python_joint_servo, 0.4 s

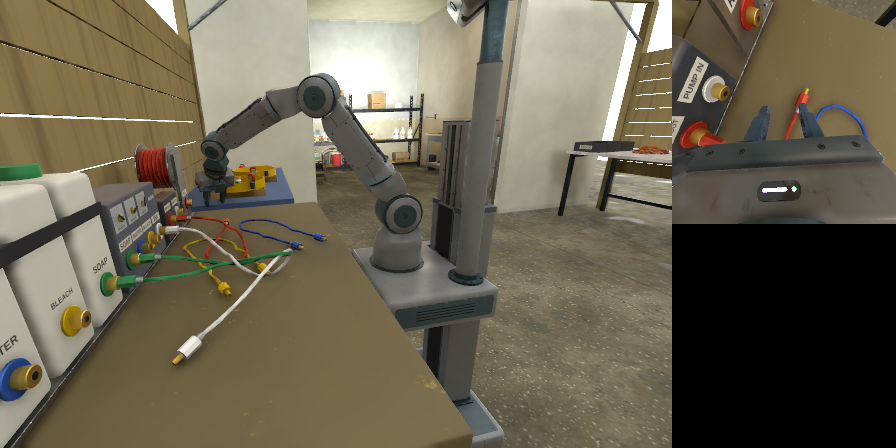R joints 3 29 -24 90 -16 40 50, 611 -293 104, 22 -48 -85, -89 -46 3, 42. Torso joints 409. Base. Camera 410 800 350, -19 -93 -32, -98 21 -3
arm.servo_j([0.057, 0.504, -0.417, 1.571, -0.274, 0.705, 0.875])
arm.gripper.move(0.042)
torso.move(0.409)
base.move(0.000, 0.000, 0.000)

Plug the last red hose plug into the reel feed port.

arm.servo_j([0.022, 0.591, -0.518, 1.510, -0.252, 0.798, 1.114])
